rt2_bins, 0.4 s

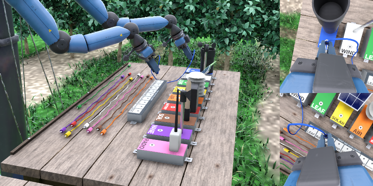R 586 188 124, 47 29 -84, 64 -76 9, 12. L 699 521 120, 52 18 -84, 7 -98 -17, 12. Base. Camera 971 -1377 582, -27 90 -34, 96 29 1

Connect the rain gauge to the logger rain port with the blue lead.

0 128 145 104 161 114 111 255 133 131 105 103 99 160 255 128 128 128
